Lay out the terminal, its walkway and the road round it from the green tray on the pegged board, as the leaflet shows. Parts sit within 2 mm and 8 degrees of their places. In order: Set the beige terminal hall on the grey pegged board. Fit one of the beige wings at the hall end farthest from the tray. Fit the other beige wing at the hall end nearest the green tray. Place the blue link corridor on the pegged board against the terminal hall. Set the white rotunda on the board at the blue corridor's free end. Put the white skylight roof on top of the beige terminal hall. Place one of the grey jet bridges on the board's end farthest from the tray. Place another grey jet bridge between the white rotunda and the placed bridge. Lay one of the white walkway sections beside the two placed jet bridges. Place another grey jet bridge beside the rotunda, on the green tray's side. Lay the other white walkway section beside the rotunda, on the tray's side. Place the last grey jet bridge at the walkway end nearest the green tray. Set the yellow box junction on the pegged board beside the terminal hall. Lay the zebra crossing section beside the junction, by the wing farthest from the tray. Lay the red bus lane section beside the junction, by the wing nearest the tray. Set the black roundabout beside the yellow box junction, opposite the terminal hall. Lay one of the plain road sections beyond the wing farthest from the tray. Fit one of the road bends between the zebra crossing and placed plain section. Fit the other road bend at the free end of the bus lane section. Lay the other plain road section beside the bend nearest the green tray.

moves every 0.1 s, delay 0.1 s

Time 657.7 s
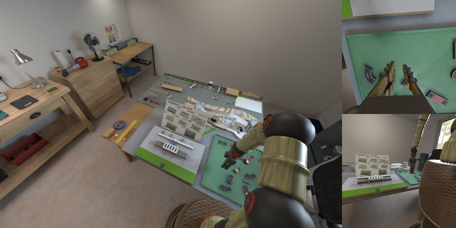C547 R612737332499600501546500589023e590572296

R545499470
R545499470499501499500
R545500470
R544502470
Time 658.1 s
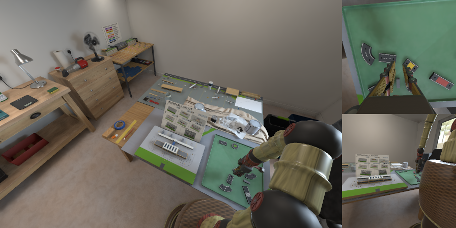C547 R631738319499600500547500588023e602572288

R538508474
R530514479
R519516487
R508514494500500499500
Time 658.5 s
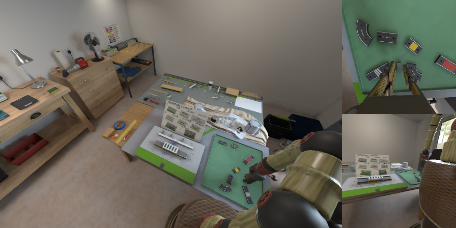C547 R646742309499600500547500588023e612576282

R502508498
hold
hold
hold
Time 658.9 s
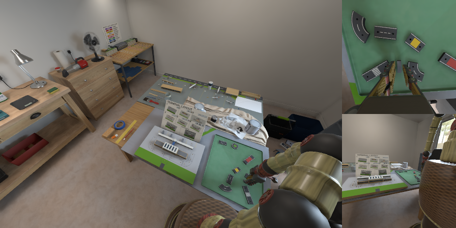C547 R647746308500600500547500588023e616580282

hold
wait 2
R498498500
hold
R498498500
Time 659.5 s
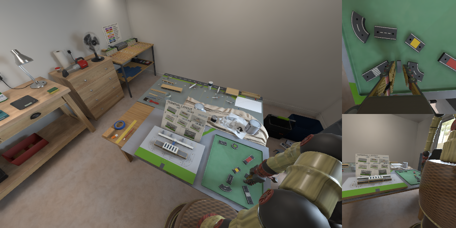C547 R647746309500600500547500588023e615580282

hold
hold
R499499499500500500495
R500501499
R500503500
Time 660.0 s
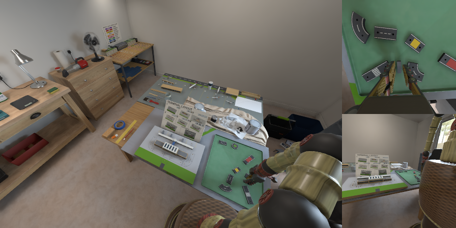C547 R647746309500600500547500588023e615580283

R500504500
R500504500
R500504499
R499504499
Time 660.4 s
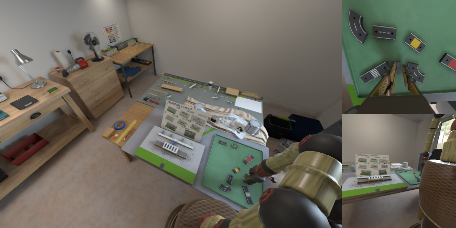C547 R647748309500600500547500588018e616581283

R499504499
R499504499
R499504499
R499503499
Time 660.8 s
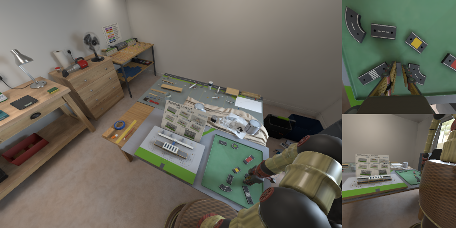C547 R647751309500600500547500588018e617583284

R499501500
hold
hold
R500498499500501500489
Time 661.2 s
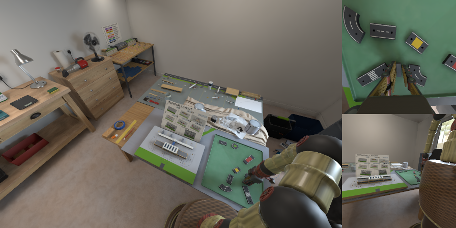C547 R647752309500600500547500588018e618585285

hold
hold
hold
hold
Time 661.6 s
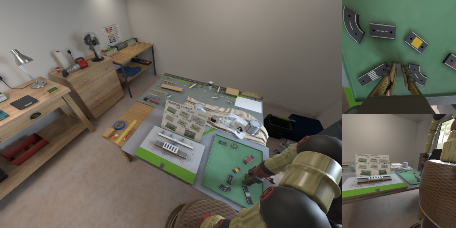C547 R648752309500600500548500588017e618585284

hold
hold
hold
hold
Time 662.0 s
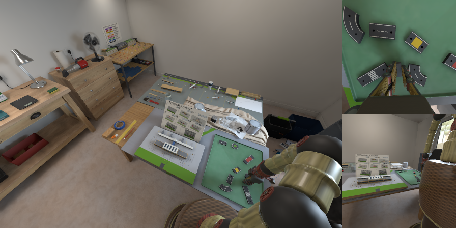C547 R648752309500600500548500588014e618585284

hold
R498485500
R495472502500501500500
R487466509500505500500
R477470516500510500500
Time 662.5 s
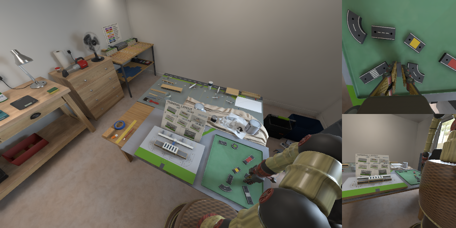C547 R647746309500600500548500588014e615580283

R469479524500514500500
R464488528500517501500
R462495530500518501500
R461498530500519501500
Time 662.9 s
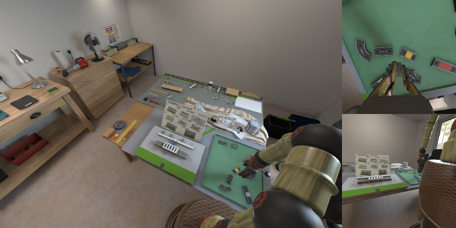C547 R636737319501600500564500577014e605573287

R461499530501519501500
R461499530501519501500
R461499530501519501500
R460499530501519500500
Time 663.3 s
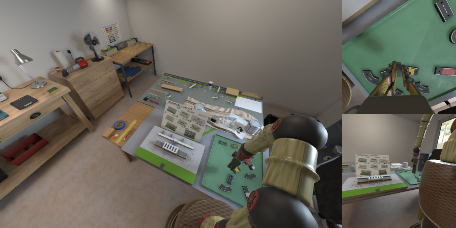C547 R620737332500600500583500556014e595572295

R461499531501519500500
R461499531501519501500
R461499531501519501500
R461499530500519501500
